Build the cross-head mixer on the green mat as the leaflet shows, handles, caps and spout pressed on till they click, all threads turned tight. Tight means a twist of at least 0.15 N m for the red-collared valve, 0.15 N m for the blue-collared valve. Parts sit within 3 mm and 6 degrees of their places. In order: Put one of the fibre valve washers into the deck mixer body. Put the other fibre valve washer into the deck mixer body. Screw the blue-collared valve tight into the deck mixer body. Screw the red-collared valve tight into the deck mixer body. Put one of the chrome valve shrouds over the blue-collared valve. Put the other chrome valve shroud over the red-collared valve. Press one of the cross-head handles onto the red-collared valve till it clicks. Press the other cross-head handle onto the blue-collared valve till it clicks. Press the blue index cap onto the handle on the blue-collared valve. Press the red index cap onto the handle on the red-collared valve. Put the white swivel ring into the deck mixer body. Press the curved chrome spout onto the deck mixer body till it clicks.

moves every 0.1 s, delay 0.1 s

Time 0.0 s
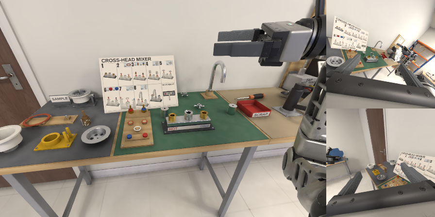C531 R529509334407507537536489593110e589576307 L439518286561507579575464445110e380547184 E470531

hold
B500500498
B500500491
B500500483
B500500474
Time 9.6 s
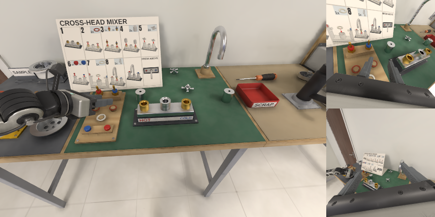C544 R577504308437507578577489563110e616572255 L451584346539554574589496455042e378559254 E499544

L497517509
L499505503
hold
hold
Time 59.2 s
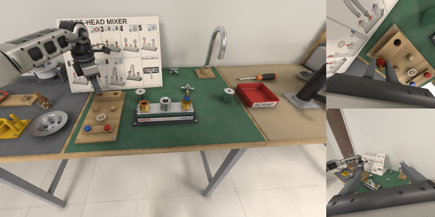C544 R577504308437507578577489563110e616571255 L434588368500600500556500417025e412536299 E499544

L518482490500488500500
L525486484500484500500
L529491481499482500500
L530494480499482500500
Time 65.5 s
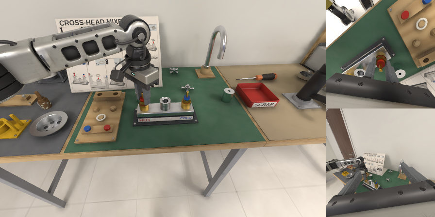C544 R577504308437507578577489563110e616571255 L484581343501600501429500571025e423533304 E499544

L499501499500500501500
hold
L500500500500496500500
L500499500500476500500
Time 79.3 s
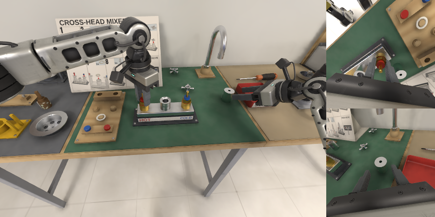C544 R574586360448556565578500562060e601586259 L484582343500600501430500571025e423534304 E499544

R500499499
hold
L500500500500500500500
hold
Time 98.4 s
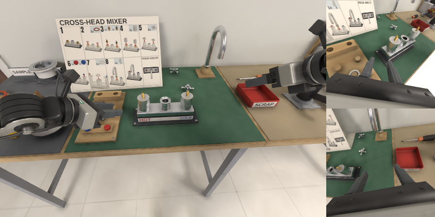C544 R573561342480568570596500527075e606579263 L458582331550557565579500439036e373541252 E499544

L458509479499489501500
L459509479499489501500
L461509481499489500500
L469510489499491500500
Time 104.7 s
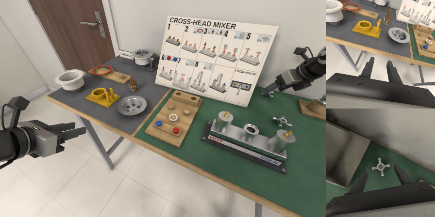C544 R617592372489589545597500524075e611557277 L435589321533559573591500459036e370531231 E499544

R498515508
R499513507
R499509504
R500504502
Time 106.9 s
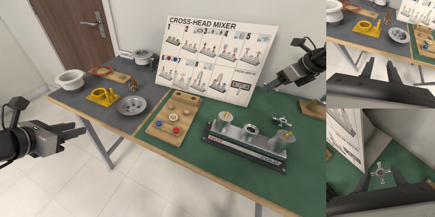C544 R599579359479589541588499548057e618556268 L435589321533559573591500459036e370531231 E499544

R463486460499485501500
R462487459499485501500
R462489459500485501500
R463490459500485501500
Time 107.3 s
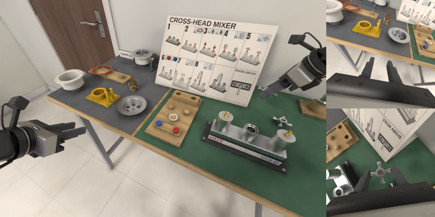C544 R585574344471589535576500565057e622554262 L435589321533559573591500459036e370531231 E499544

R463491458499484500500
R462491459499484500500
R462491461500485501500
R464493470500487501500
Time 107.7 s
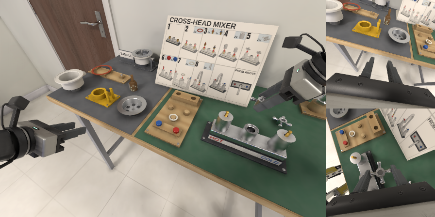C544 R568570326464589527559499581057e624551256 L435589321533559573591500459036e370531231 E499544

R469496481499490501500
R481498491499494501500
hold
hold
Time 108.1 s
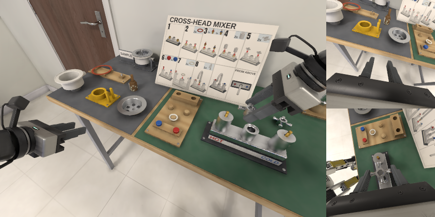C544 R556568317459589521546500589057e623553259 L435589321533559573591500459036e370531231 E499544

hold
R490500506
R480501510
R478501511
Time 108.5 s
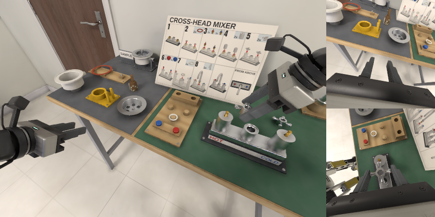C544 R553568318459589521546501589057e622554262 L435589321533559573591500459036e370531231 E499544

R481501510
R487502506
R494503503
R498505501
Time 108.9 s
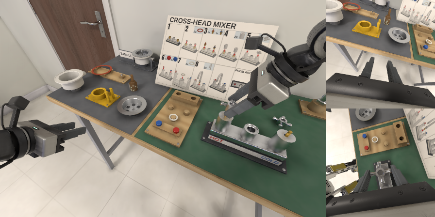C544 R546569322459589521546500589057e616558270 L435589321533559573591500459036e370531231 E499544

R499508500
R500509500
R500508500
R500505500
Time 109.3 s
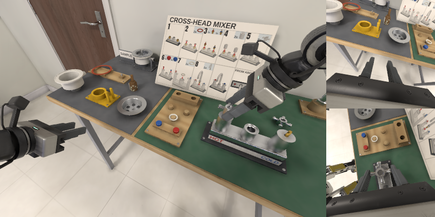C544 R545572322459589521546500589057e616559269 L435589321533559573591500459036e370531231 E499544

hold
hold
R500505500
R500511500
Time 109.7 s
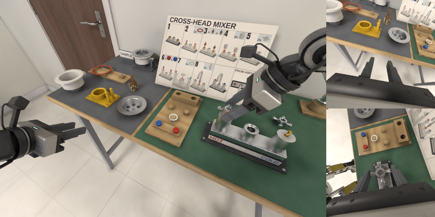C544 R545573322459589521546500589057e616559269 L435589321533559573591500459036e370531231 E499544

R499512501
R499515501499500499500
R499519501
R498521501
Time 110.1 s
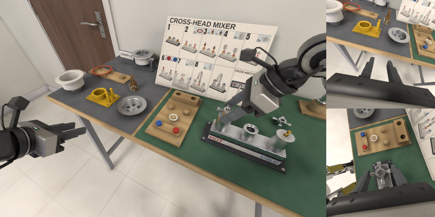C544 R545576322458588523546499589058e617560268 L435589321533559573591500459036e370531232 E499544

R499518501
R499512501
R501500500498501498500
R502489500498502499500
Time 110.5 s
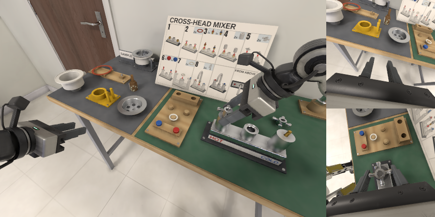C544 R545577322459588522546499589057e617561267 L435589321533559573591500459036e370531231 E499544

R501487500499502500500
R501487500
R501497500
hold
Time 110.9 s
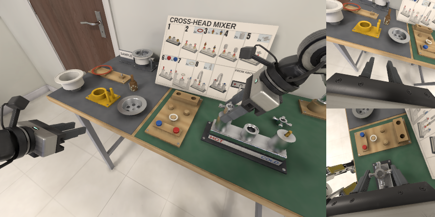C544 R545574322460589522548500588057e616559269 L435589321533559573591500459036e370531231 E499544

R501498500
R501488500
R501479500
R505485497
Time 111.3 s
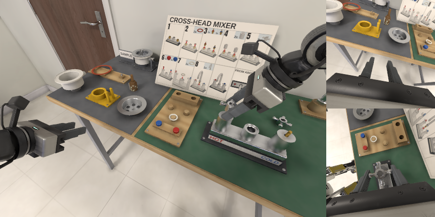C544 R545570322460589522548500588057e616559270 L435589321533559573591500459036e370531231 E499544

R511495494500499500500
R516500491500498500500
R518501490
R516500491
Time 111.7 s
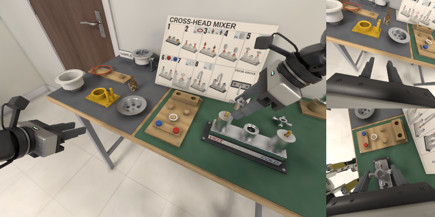C544 R551568319459589521547500588057e619556267 L435589321533559573591500459036e370531231 E499544

R513500493
R507500497
R502500499
hold
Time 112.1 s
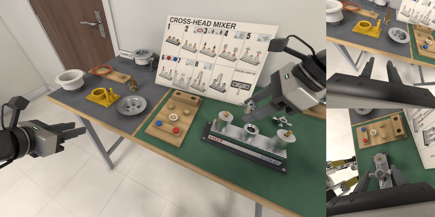C544 R555568317459589521547500588057e623553260 L435589321533559573591500459036e370531231 E499544

hold
R490501505
R480502511
R477504512
R481506509
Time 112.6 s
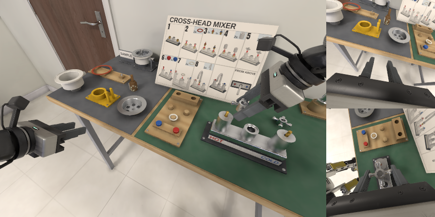C544 R550568320459589521547500588057e620555265 L435589321533560573591500459036e370531231 E499544

R488507506
R493508503
R497508501
R499508500
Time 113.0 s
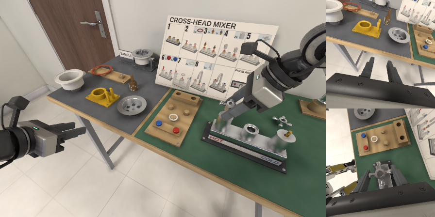C544 R545572322459589521547500588057e615559270 L435589321533559573591500459036e370531231 E499544

R501509500
R501509500
R500507500
R500502500
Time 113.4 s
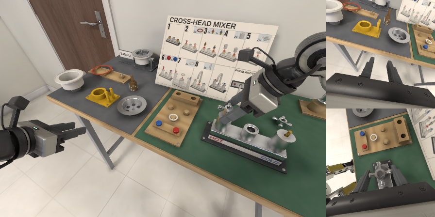C544 R545575322459589521547500588057e616560269 L435589321533559573591500459036e370531231 E499544

hold
hold
R500501500
R500502500500500500511
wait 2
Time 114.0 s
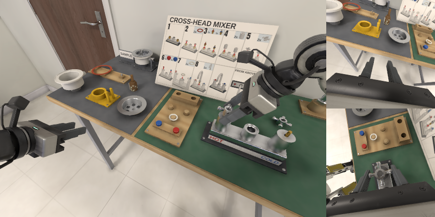C544 R545576322459589521547500588059e616560268 L435589321533559573591500459036e370531231 E499544

hold
R500498500
R499489500
R499480501
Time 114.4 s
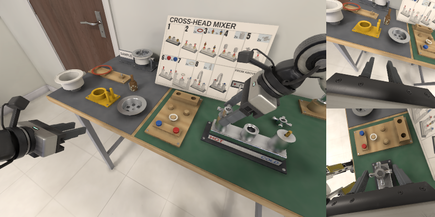C544 R545574322459589521547500588068e616559269 L435589321533559573591500459036e370531231 E499544

R499479501
R499483500500500500460
R499490500500500500460
R500495500500500500460
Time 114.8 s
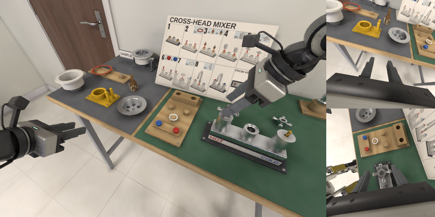C544 R545567322459589521547500588030e614557273 L435589321533559573591500459036e370531231 E499544

R500499500500500500483
R500501500
R500503500e499503499
R500504500e499505498
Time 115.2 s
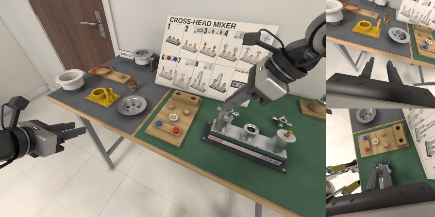C544 R545567322459589521547500588013e614558273 L435589321533559573591500459036e370531231 E499544

hold
hold
hold
R500502500
R500505500
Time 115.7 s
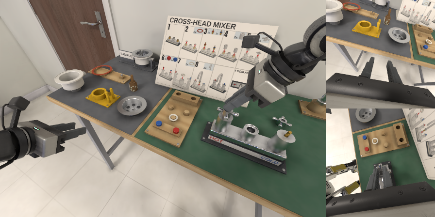C544 R545568322459589521547500588013e614558273 L435589321533559573591500459036e370531231 E499544

R500505500
hold
hold
R500504500
R500506500
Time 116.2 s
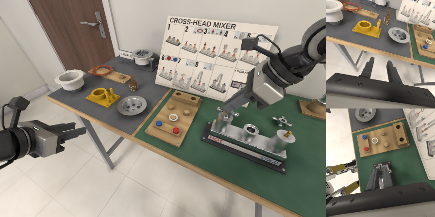C544 R544569322459589522547500588013e614559272 L435589321533559573591500459036e370531231 E499544

R500509500
R500512500
R500514500
R500515500
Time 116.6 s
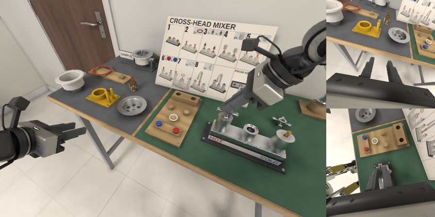C544 R545570323459588523547499588013e615559271 L435589321533559573591500459036e370532232 E499544

R500516500
R500517501
hold
hold
R500518500
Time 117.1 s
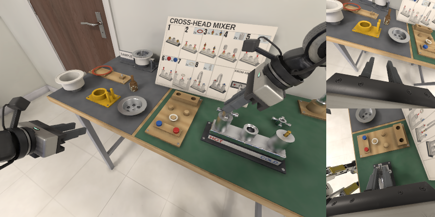C544 R545570323458588523547499588013e615559271 L435589321533559573591500459036e370532232 E499544

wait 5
R500512501
R500507501498500498540
R499503501498500498540
R498501499498499499540
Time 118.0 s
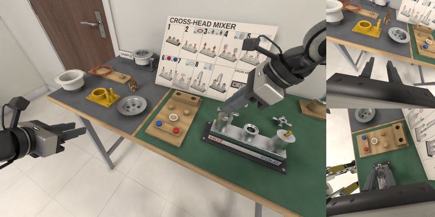C544 R544570322459589521546500589052e614559272 L435589321533559573591500459036e370531231 E499544

R500496500500500500516
hold
hold
hold
hold
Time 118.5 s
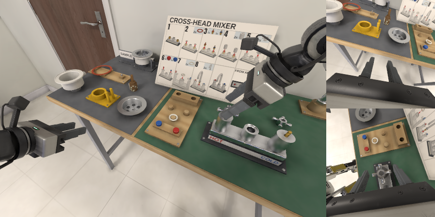C544 R544569322459589521546500589068e614559272 L435589321533559573591500459036e370531231 E499544

hold
R501506498501500500500
R503512497
R503513498
R501510500
